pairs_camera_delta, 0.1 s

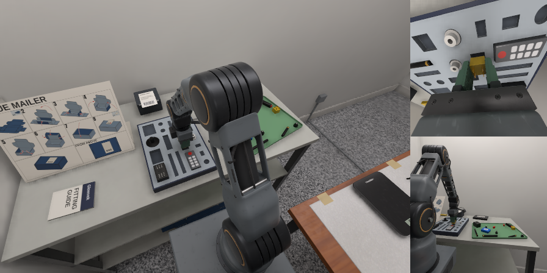R -88 23 768, 0 64 77, 39 71 -59, 27. Base. Head -21 50. Camera 672, 0 -64 -77

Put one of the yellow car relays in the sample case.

position x=+0 y=+2 z=+2 grip=-27 | base forward=+0 left=+0 turn_left=+0.0
